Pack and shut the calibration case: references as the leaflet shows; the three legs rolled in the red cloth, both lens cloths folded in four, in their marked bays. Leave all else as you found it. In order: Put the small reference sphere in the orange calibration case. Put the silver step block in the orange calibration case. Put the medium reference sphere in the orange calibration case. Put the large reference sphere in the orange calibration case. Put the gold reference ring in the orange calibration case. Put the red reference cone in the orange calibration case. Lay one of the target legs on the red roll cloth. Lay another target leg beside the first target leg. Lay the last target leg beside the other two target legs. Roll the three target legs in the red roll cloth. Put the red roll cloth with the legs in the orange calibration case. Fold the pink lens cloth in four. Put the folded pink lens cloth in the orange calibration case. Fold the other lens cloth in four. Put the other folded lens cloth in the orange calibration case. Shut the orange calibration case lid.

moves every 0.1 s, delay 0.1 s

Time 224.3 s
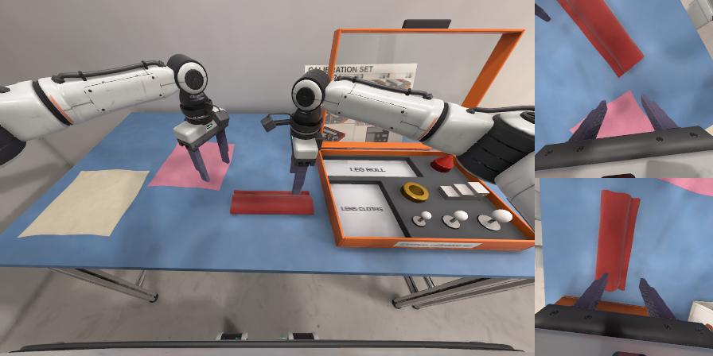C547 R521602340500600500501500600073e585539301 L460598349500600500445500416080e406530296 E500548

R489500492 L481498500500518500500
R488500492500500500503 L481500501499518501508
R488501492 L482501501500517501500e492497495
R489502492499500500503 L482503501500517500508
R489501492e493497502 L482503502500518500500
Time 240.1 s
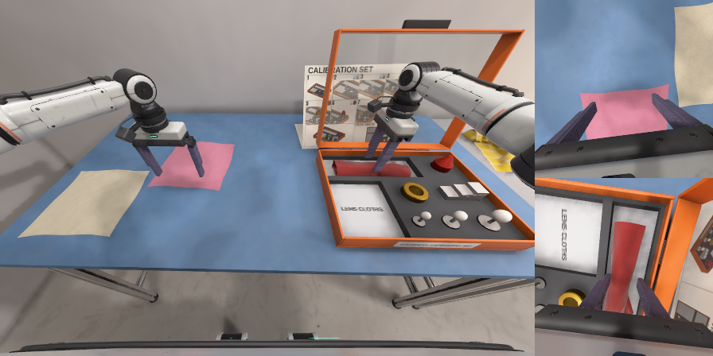C547 R591606364500600494501506600061e602538293 L431605351500600500400500503128e392535287 E500548

R494474492503502500500 L500516502500502500500
R487478487502504500497 L500515502
R482484484501506501500 L500513501501501500500
R480488482500506501496 L500512501501501500500e500501500
R479491481499507500500 L500510501500501500500
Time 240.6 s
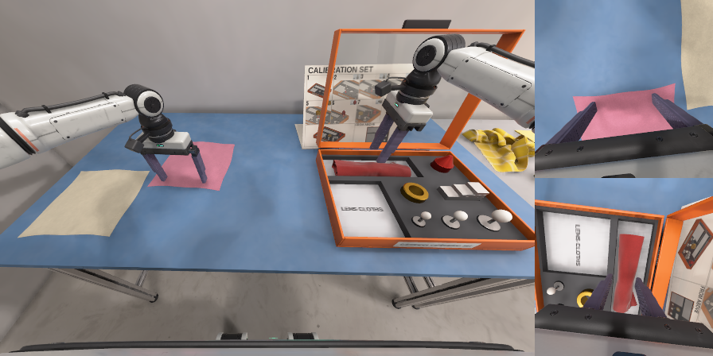C547 R586591359500600501507499600053e610534287 L431614352500600500400500506128e393539288 E500548

R478491481499507500500 L501506501
R480492482499506501500 L500503500
R483493484499505501496
R487495487499504500500e502496498 L500501500
R490497491499503500500e500495500
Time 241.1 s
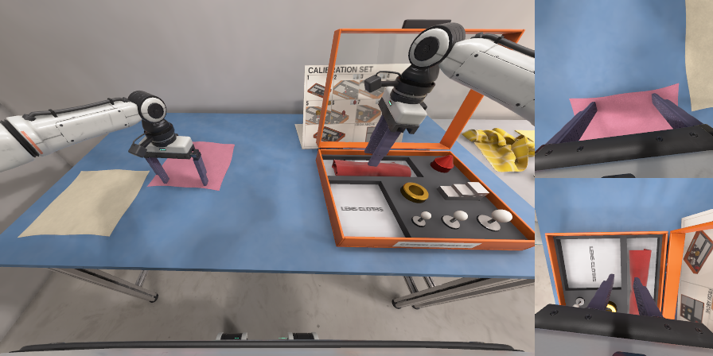C547 R576587350500600501518499598045e613533285 L431617352500600500400500507128e393539288 E500548

R495499496
R498499499
hold
R500500500
hold
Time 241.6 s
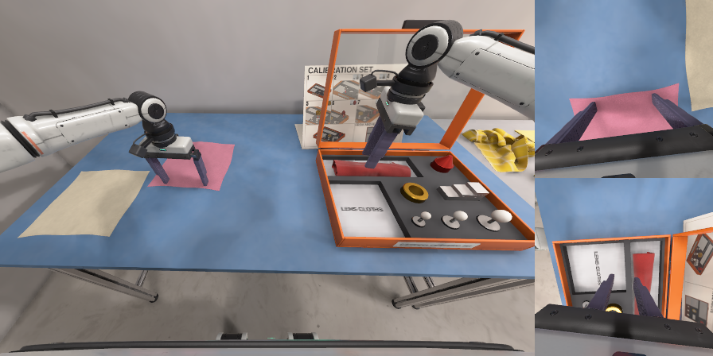C547 R572586346500600500522500598045e613532285 L431617352500600500400500507128e393539288 E500548

hold
hold
R500501501
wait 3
R498500498500502500500 L504501498
R496500495500504500500 L509501496
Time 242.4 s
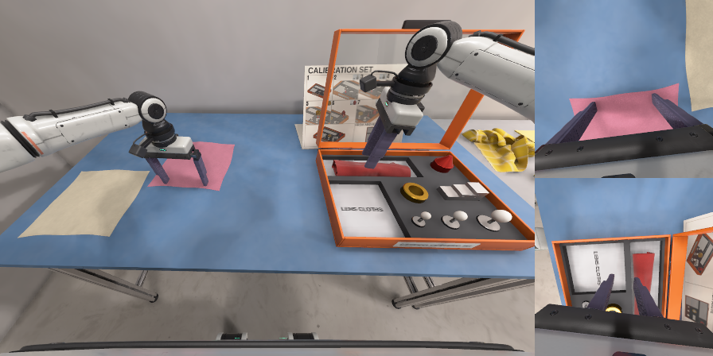C547 R572586346500600500522500598045e613532285 L431617352500600500400500507128e393539288 E500548

R494501492500506500500 L514501493
R492501491500507500500 L518501491500499500500
R490501490500508500500 L521501490
R489502488500509500497 L522501489
R489502487500510500500 L522501488
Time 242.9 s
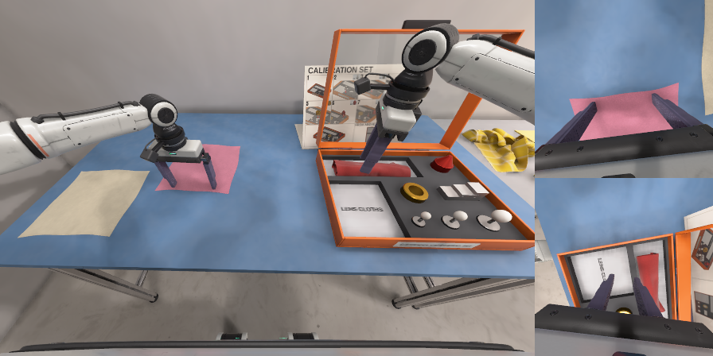C547 R568587342500600500535500594045e614532284 L440617348500600500400500506128e394539289 E500548

R489501487500510501500 L523501487500499500500
R489501488499510501500 L522501486
R489502488499509500500 L521501485
R489502487500509500500 L520501485
R489502487500510500500 L520501484500499500500e504497503
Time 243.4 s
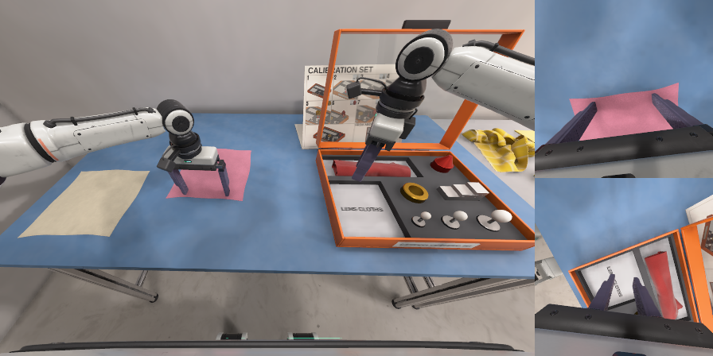C547 R563587335500600500550500587042e615533283 L451617341500600500400500505128e396540290 E500548

R489501488499510500497 L520501483
R488501488499509500500 L519501483
R489501488500509500500 L518501482499499500500
R489502487500509501497e502497498 L516501480
R489502487500510501500 L514501478
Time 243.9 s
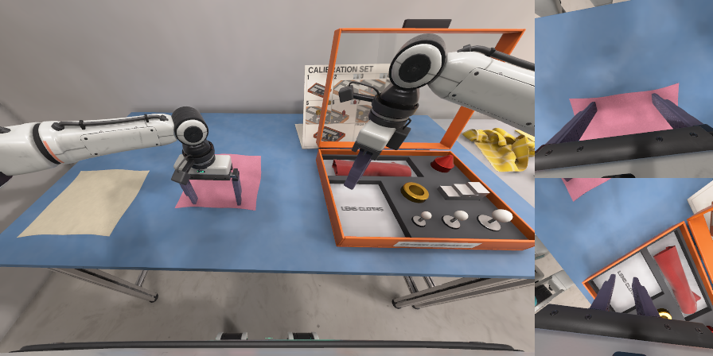C547 R556588328500600500567500575038e615533283 L462617330500600500400500503128e398539292 E500548

R489501487500510500500 L511500477
R489501488499509500500 L507500475500499500500
R489501488499509500500 L504501475
R489501487500510500500 L502501475
R489501487500510500497 L501501474
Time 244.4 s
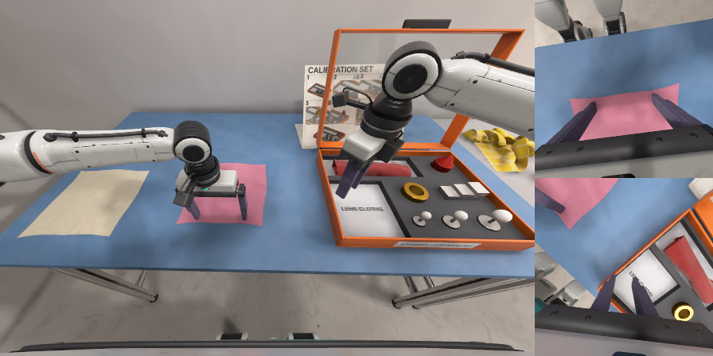C547 R550589320500600500579500561038e614532283 L467617317500600501400500502128e397539291 E500548

R488501488500509500500 L501501474
R488502488500509500500 L500501475
R490502489499509501500 L499501476e496496497
R492501490499508501500 L499500479e496498497
R493501492500506500500 L500500484e498502498
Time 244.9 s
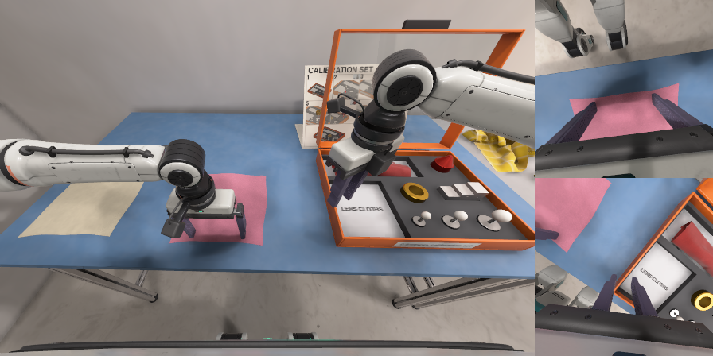C547 R544589315500600500588500547035e613533285 L467617305500600501400500502128e394539289 E500548

R494501494500504500500 L500501489e499501499
L500501494
hold
R500500500
hold
R499500500 L500500500500500500497
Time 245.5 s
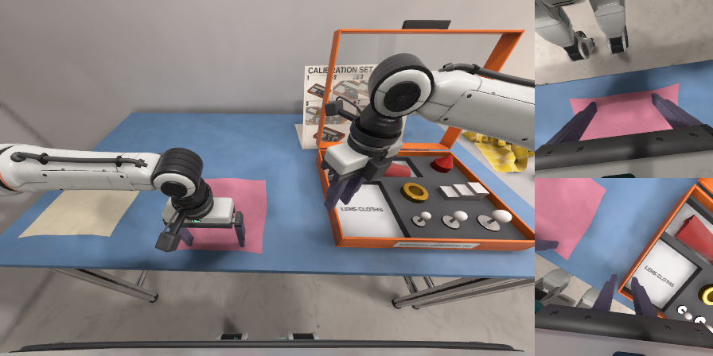C547 R542590312500600500591500541035e612533286 L467617299500600500400500502128e393539288 E500548

R494500499500502500500 L500496501
R488500497500503500497 L500491502500500500490
R481501495500505500500 L500486505
R475502494500506500500 L500484509500500500480
R470504494500507500500 L500487517
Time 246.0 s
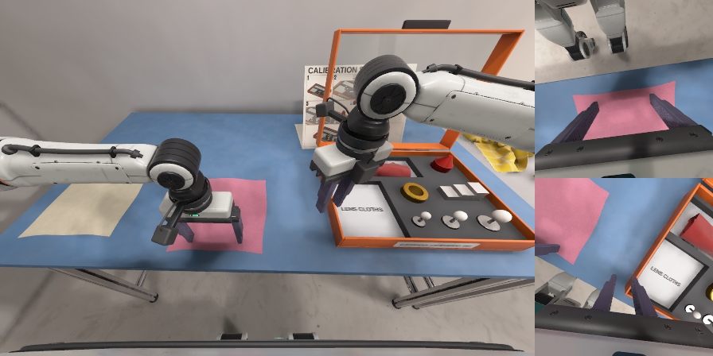C547 R536590310500600500593500535035e608532289 L467612301500600500400500502108e393538288 E500548

R468505493500508500500 L501490522500500500489
R467506493500509500500 L501491525
R467507493500509501500 L501492526500500500490
R467507493500508501500e473499512 L501493526
R467507494500508501500 L501494525500500500490e507496505
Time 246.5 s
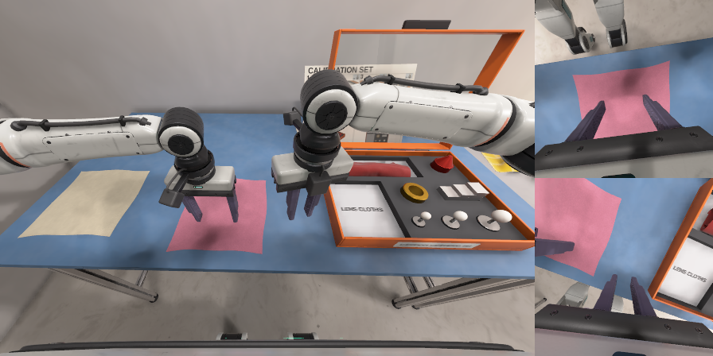C547 R518593306500600500598500520032e594533298 L467607314500600500400500502087e396535290 E500548

R466507494500507500500 L501494525e509494506
R466507495500506501500e469505510 L501494526501500500490e509495505
R467509495500505501500 L501497526e510498506
R467508496500505501500 L501496527501500500490
R467508496501504500500 L501498526
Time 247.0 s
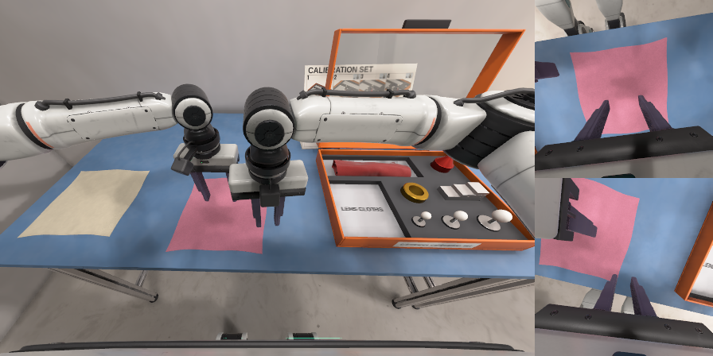C547 R499597303500600500600500508032e576533303 L468604328500600500400500502057e401533293 E500548

R467509497501503500500 L501500526500500500490
R466509497500503501500 L502501526
R467509497500503501500 L502501526501500500490
R467510497500503501500 L502502526
R468511498500503501500 L501504526501500500496
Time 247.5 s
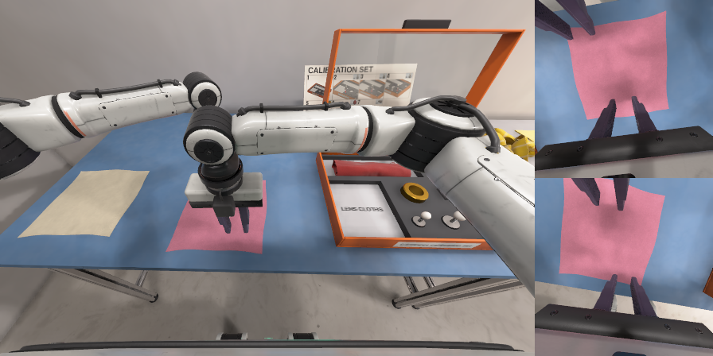C547 R481602301500600500600500502032e557536305 L469604342500600499400500502037e408534297 E500548

R472513499 L501509521
R477514499501501500500 L501513515
R484513499 L500513509
R490511500 L500510504
R495507500500500501500 L500506501e501499501
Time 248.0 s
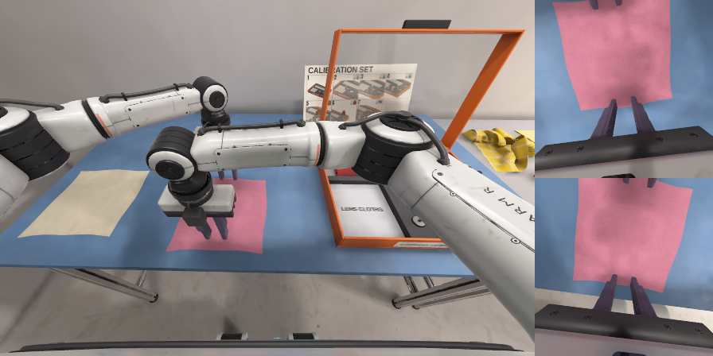C547 R468610301501600500600499499032e543540302 L469610351500600500400500502033e415537300 E500548

R499502500e500499500
Re502495501 L500499500
hold
hold
hold
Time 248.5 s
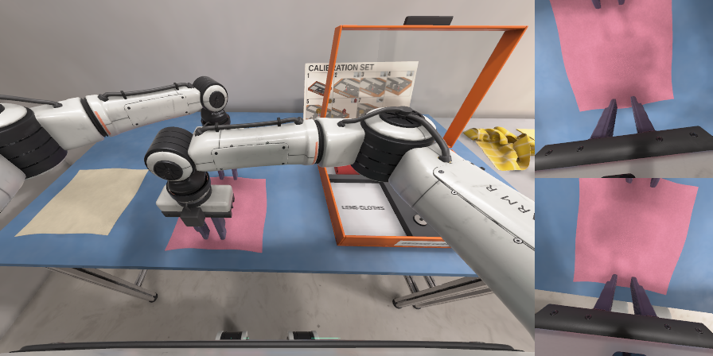C547 R467609301500600500600500499032e543538302 L469609351500600500400500502033e415536300 E500548

hold
L500501500
hold
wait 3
R499502500 L500502500
R499505499500501500500 L500504501
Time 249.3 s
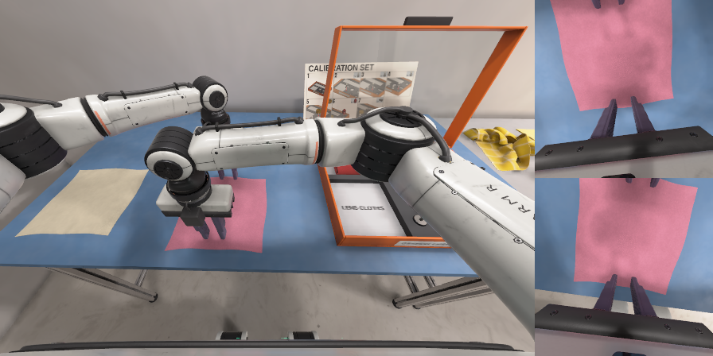C547 R468609301500600500600500499032e543538302 L469609351500600500400500502033e415536300 E500548

R499507499 L500507501500501500500
R499508499500501500500 L500509501
R499510499500502500500 L500510501500501500500
R499510499 L500510501500501500500
R499508499 L500508500500501500500
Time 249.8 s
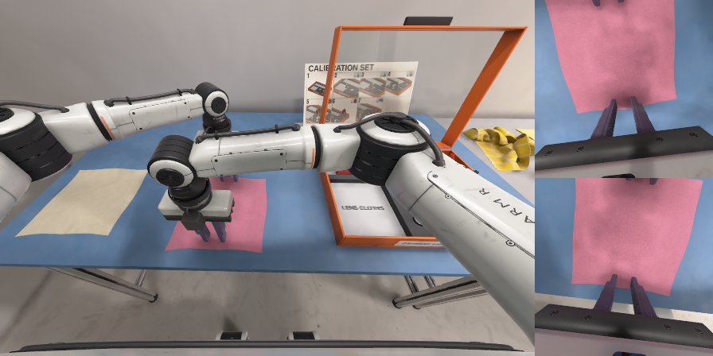C547 R467613300500600500600500496032e542541302 L469613352500600500400500503033e415538300 E500548

R499505500 L500505500
R500502500 L500503500
L500501500
R500501500 L500501500500500500497
hold
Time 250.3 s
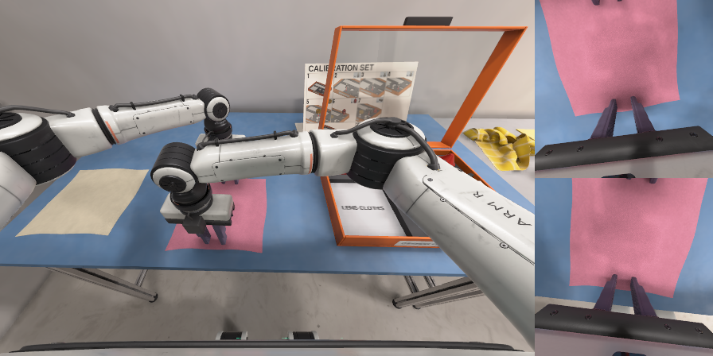C547 R467615300500600500600500496032e542542302 L469615352500600500400500504033e415539300 E500548

hold
hold
hold
hold
R500501500500500500495 L500501500500500500495
hold
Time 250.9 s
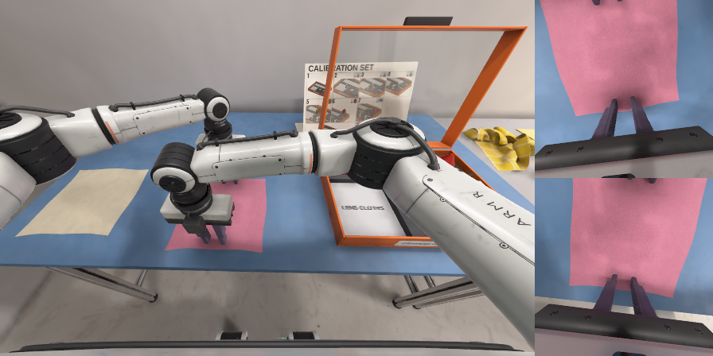C547 R467615300500600500600500496032e542542302 L469615352500600500400500504025e415539300 E500548

hold
hold
hold
hold
R500501500500500500494 L500501500500500500495
hold
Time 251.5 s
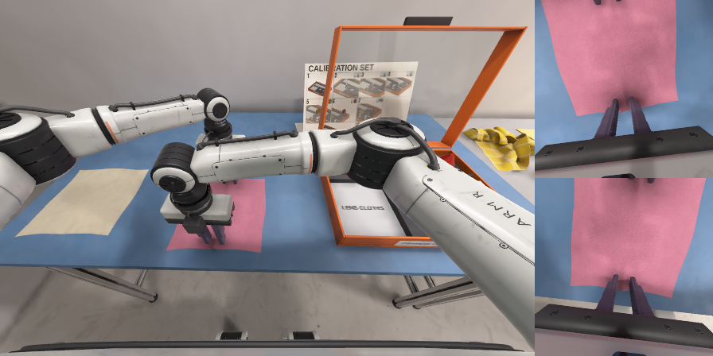C547 R467615300500600500600500496027e542542302 L469615352500600500400500504025e415539300 E500548

hold
hold
hold
hold
R500501500500500500495 L499501500500500500495
hold
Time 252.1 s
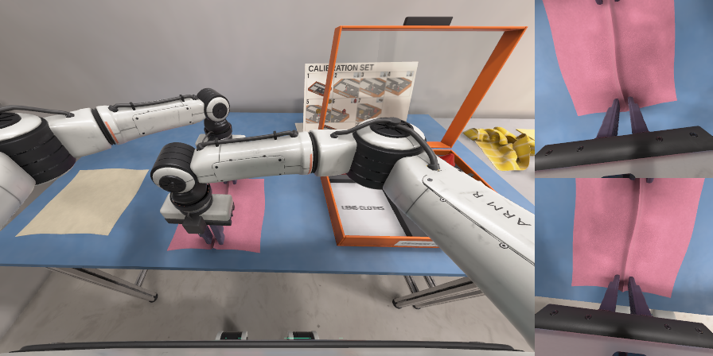C547 R467615300500600500600500496021e542542302 L469615352500600500400500504020e415539300 E500548

hold
hold
hold
hold
R500501500500500500495 L500501500499500500495
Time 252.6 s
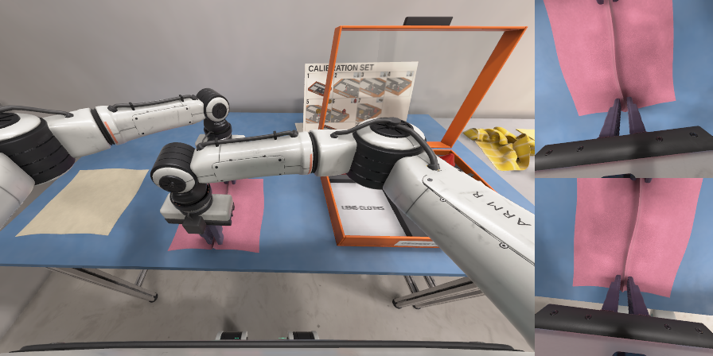C547 R467615300500600500600500496016e542542302 L469615352500600500400500504015e415539300 E500548

hold
L500501500500500500500
hold
hold
hold
R500501500500500500497 L500501500500500500497
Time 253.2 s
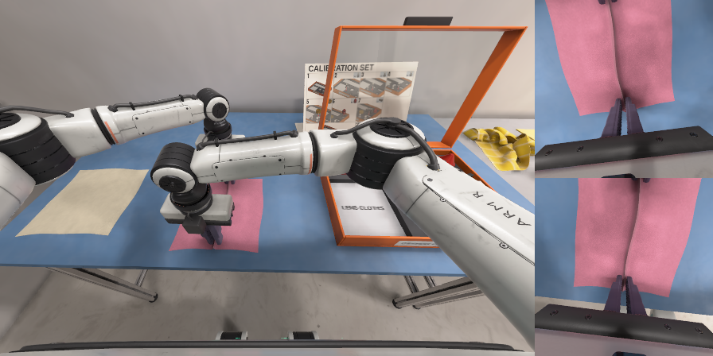C547 R467615300500600500600500496011e542542302 L469615352500600500400500504010e415539300 E500548

hold
hold
hold
hold
hold
R500501501500500500495 L500501500500500500495
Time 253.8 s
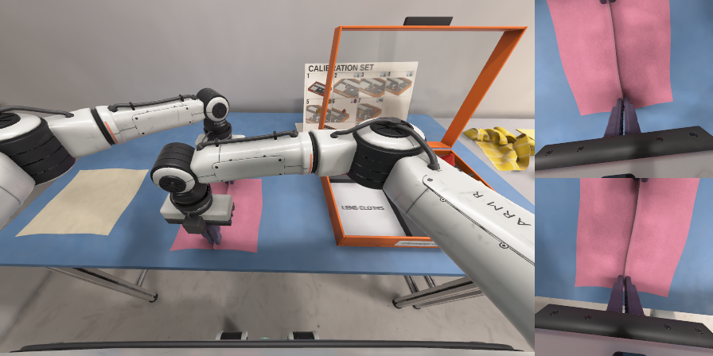C547 R467615300500600500600500496005e542542302 L469615352500600500400500504004e415539300 E500548

hold
hold
R500501500
hold
hold
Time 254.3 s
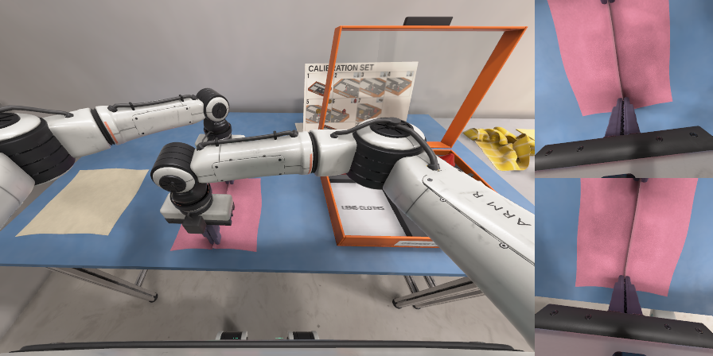C547 R467615300500600500600500496002e542542302 L469615352500600500400500504002e415539300 E500548

hold
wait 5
R500498500 L500498501e501496500
R501493500 L500493500e500494500
R501488499500499500500 L501487500e498492499
R501484499 L500484500500499500500e499493500
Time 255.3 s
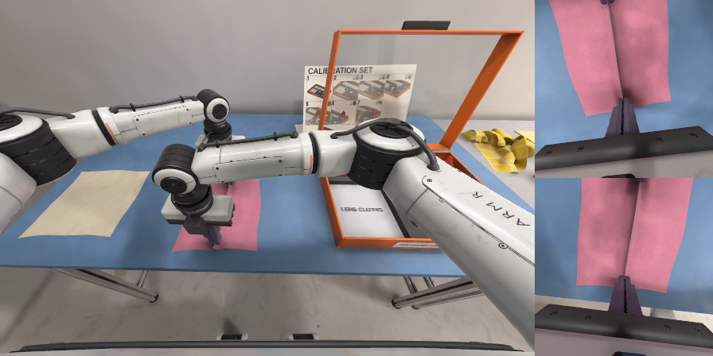C547 R467615300500600500600500496002e542542302 L469615351500600500400500504002e415540300 E500548

R501479499500499500500 L499479500e498489500
R501478498 L499478499500499500500
R502478499500499500500 L500478499500499500500
R502478499 L501477500500499500500
R502478499 L501478500
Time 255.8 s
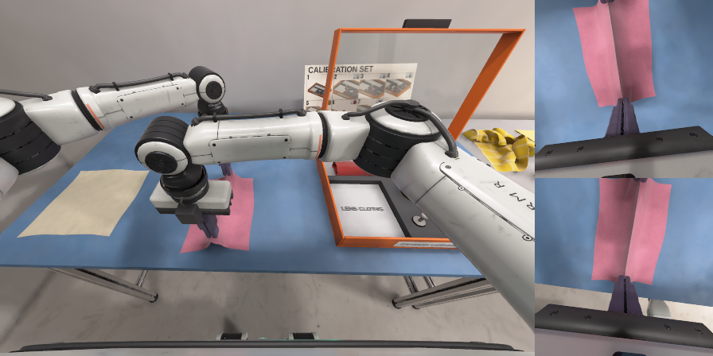C547 R468603300500600500600500498002e543536302 L469603351500600500400500502002e414534300 E500548

R501478499 L501478500
R501478500 L501478500
R501478500 L502478500
R502480499 L502480500
R502482500e500487499 L501482501
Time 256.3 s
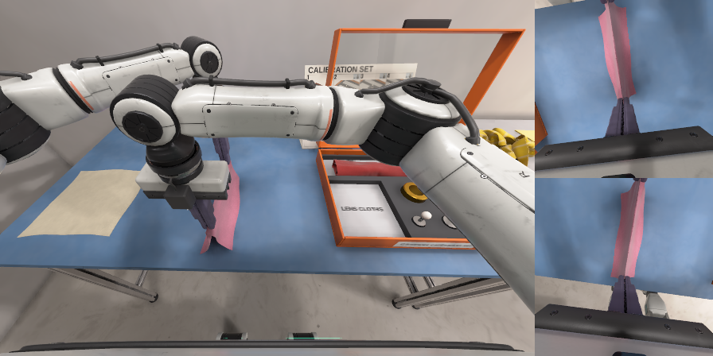C547 R468591299500600500600500498002e543531302 L470591351500600500400500502002e415529300 E500548

R501487500 L501487501
R500491500 L501490500
R500495499
L500499500
hold
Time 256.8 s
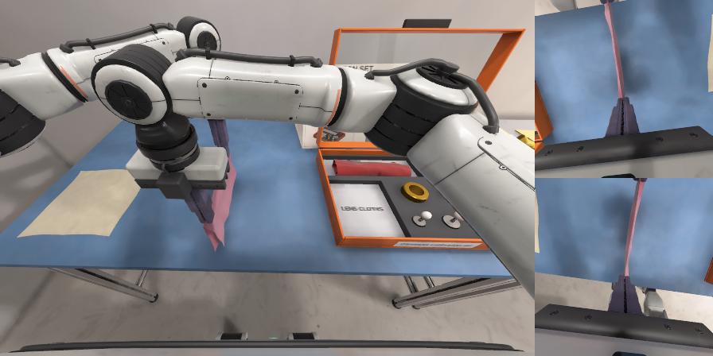C547 R469585299500600500600500498002e544526302 L470585351500600500400500502002e416526300 E500548

hold
hold
hold
hold
hold
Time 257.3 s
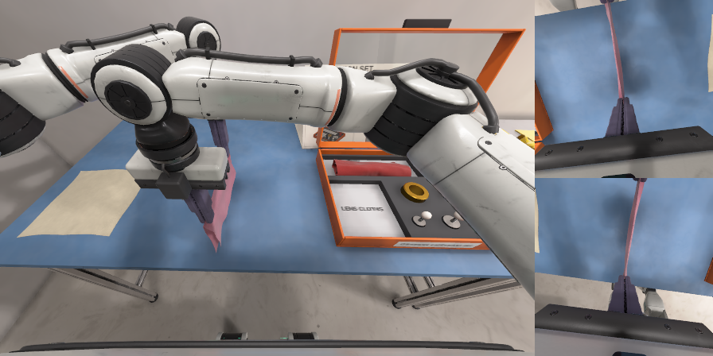C547 R469585299500600500600500498002e544526302 L470585351500600500400500502002e416526300 E500548

hold
hold
hold
hold
hold
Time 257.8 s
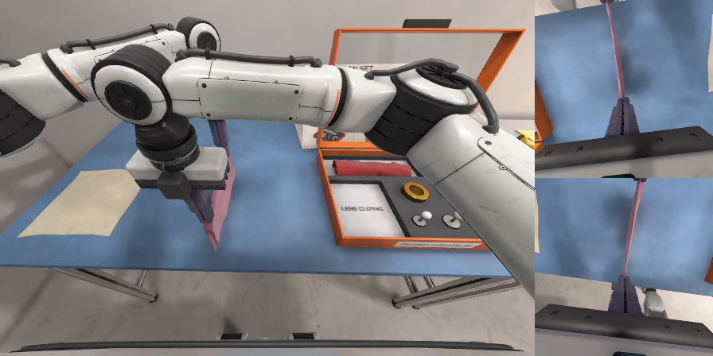C547 R469585299500600500600500498002e544526302 L470585351500600500400500502002e416526300 E500548

hold
hold
hold
R503502500 L503501501e503496501
R507504500499499501500 L507504501500500501500
R511506499499499502500 L511506501500500502500
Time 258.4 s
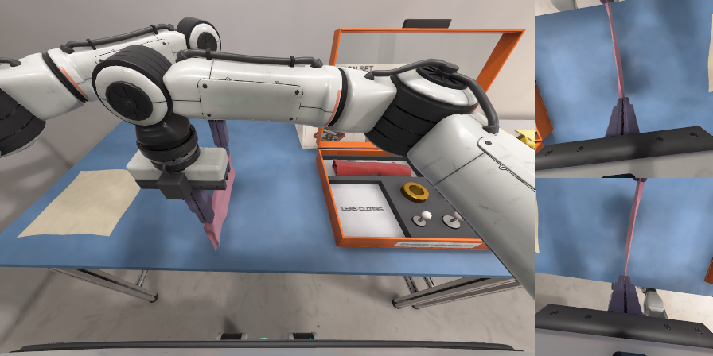C547 R469586299500600500600500498002e544527302 L470586351500600500400500502002e416525300 E500548

R514509499500500503500 L513509501500500503500
R515511499500500503500 L515511500500500503500
R515512498500500503500 L516513500501499504500
R516514498499500504500 L516514501501500504500
R516514499499500504500 L516514501501500504500
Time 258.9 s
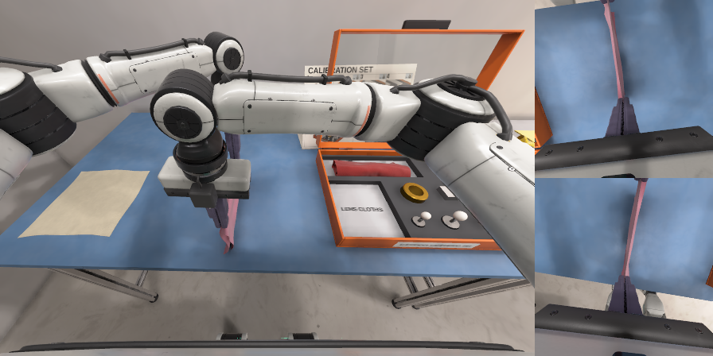C547 R477591299495600501600505499002e555531304 L478591351494600499400494502002e425527302 E500548

R516514499499500504500 L515514500501500504500
R515515499500500504500 L515514500501500504500
R515515499500500503500 L515514500500500503500
R515514500500500503500 L515514501500500503500
R515515499499500504500 L515515501501500504500
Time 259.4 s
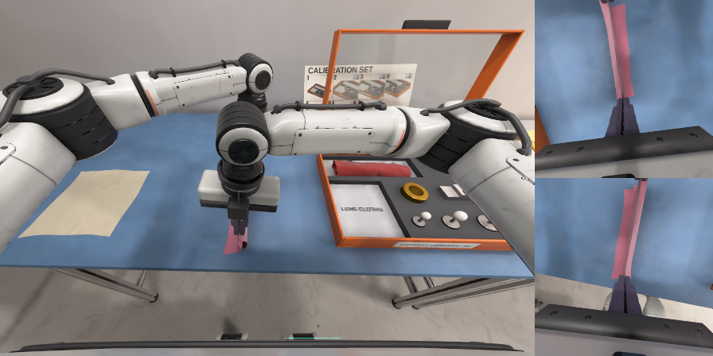C547 R485599299487599501599513499002e569538304 L486599351487599499401487502002e436531304 E500548

R515515499499500504500 L515515500501500504500
R515515499500500504500 L515514500501500504500
R515515499500500504500 L515514501501500504500
R515515499500500503500 L515515500501500504500
R514515499500500503500 L514515500501500504500
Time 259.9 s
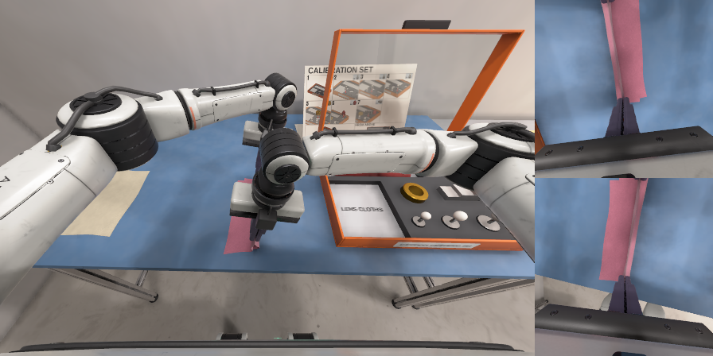C547 R494608299479598501598521498002e583544301 L495607351480598500402480501002e450535304 E500548

R513514500500500503500 L513514501501500503500
R512513500499500503500 L512512501500500502500
R509510499 L509510500
R506507499 L506508501501501501500
R503504500
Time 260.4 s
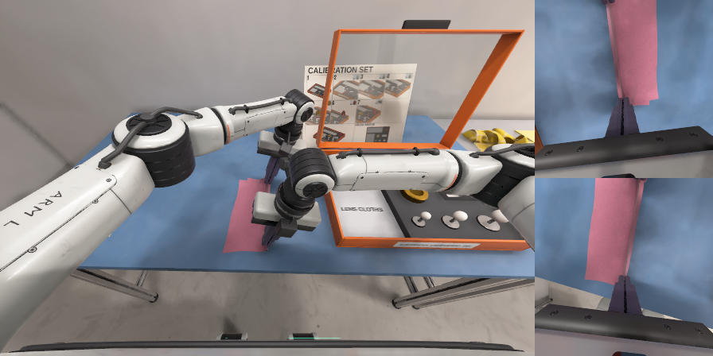C547 R500615299474597500597526498002e593549296 L501614351475597499403475501002e463540301 E500548

L501502501
hold
R499500499500500500500
hold
hold
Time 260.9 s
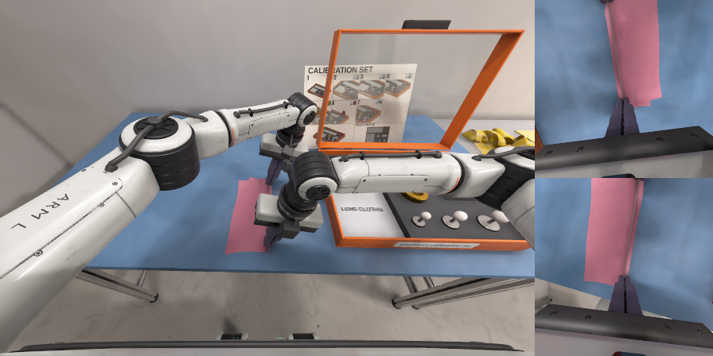C547 R501616299474597501597526498002e594550296 L502616351474597500403474502002e465541300 E500548

hold
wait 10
R501499500 L501500501e500507499
R503498500499500499500 L503499501500500499500
R505497499499500498500 L505498500500500498500
R506497499500500497500 L507497500501500497500
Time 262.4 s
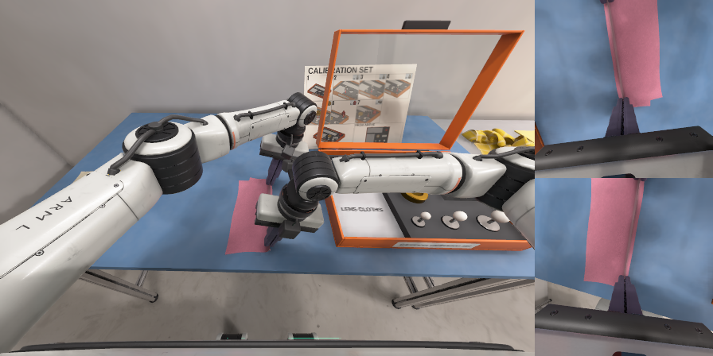C547 R502616299474597501597526498002e594550296 L502616351474597500403474502002e465543300 E500548

R508498499500499497500 L508497501501500497500
R509499499500499497500 L510499501500500497500
R510500500499500497500 L511500500500500496500
R510501499499500497500 L510502500500500496500
R509502499500500497500e503494500 L508502501
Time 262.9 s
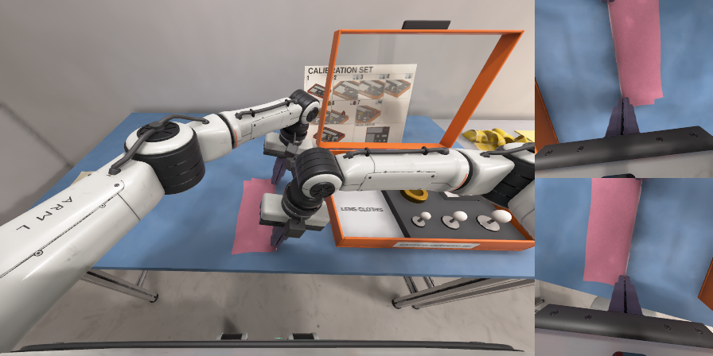C547 R506615299480598500598520499002e595548296 L507615351480598500402480502002e465542300 E500548

R508503499 L508502501
R505502500 L506502501
R503502500 L504502501
hold
R501501499
